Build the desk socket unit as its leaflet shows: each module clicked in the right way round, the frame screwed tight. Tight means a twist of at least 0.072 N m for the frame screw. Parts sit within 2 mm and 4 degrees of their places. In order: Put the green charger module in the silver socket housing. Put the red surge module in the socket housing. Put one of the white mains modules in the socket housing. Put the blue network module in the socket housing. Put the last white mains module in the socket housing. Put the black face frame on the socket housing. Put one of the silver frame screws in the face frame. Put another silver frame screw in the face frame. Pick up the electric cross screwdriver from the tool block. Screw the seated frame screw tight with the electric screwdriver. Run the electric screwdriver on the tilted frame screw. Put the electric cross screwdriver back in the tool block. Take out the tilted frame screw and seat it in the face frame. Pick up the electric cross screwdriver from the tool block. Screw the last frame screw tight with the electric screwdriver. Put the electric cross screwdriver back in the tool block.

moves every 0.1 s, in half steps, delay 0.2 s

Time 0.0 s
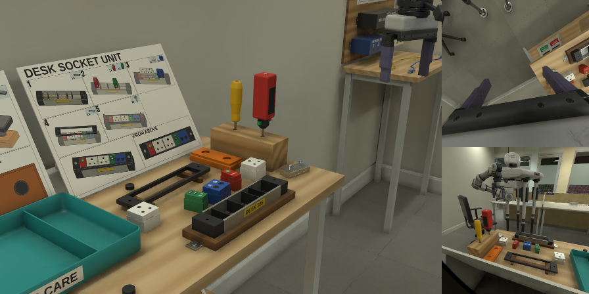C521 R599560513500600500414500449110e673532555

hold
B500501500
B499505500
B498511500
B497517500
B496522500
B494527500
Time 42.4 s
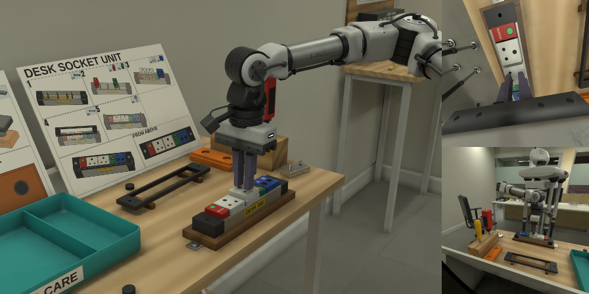C521 R513605471500600500423500563014e596538505

R500526500
R500530500
R500532500
hold
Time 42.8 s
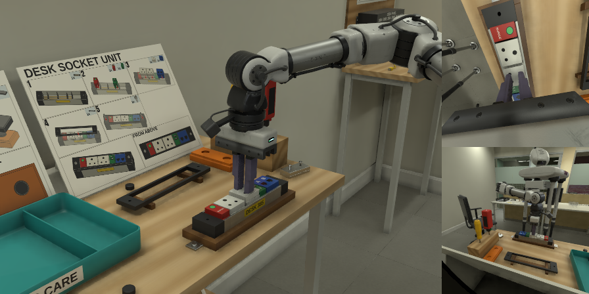C521 R513608471500600500423500563014e596540505

hold
R500510500
R500502500
hold
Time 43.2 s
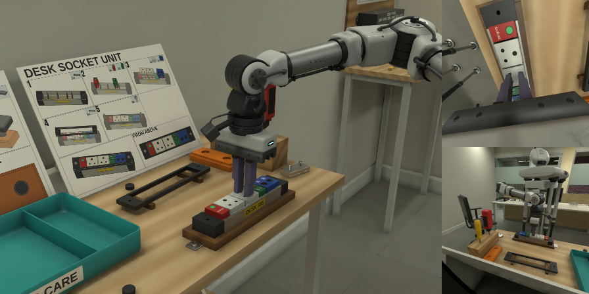C521 R513609471500600500423500563014e595540505

R500500500
R493490503
R481478507
R453472519500498500500
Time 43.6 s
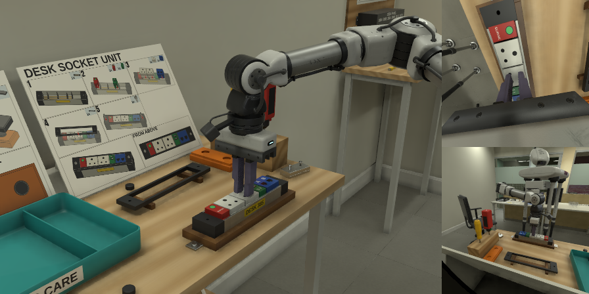C521 R512608472500600500423500563014e595540505

R422474533500498500540
R394488545500496500540
R379500551500496500540
R373512552502496500540
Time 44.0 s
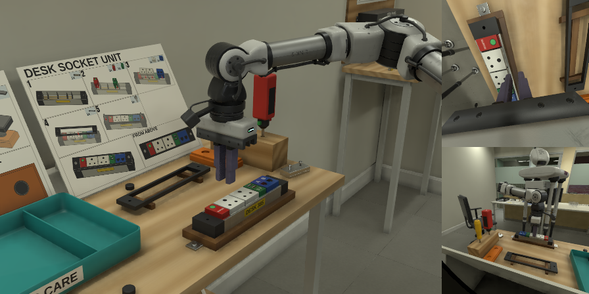C521 R498603478500600499422501562014e585540502

R375518553502496502540
R392526547502498502536
R414530538502498502500
R446528524
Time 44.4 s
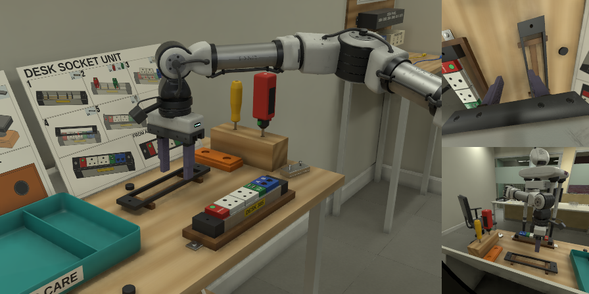C521 R474607488501600499420501560064e564547493

R472520512
R491510505
hold
hold
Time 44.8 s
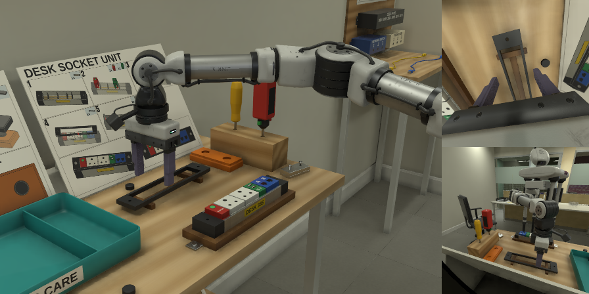C521 R466611491500600500420500560074e556551488

hold
hold
R500516500
R500530500
R500536500
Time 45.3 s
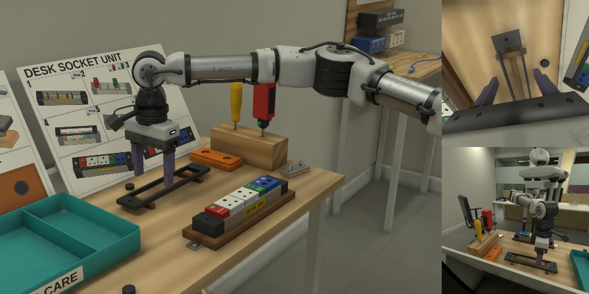C521 R466612491500600500420500560074e557551489

R498530500
R498518500
hold
hold
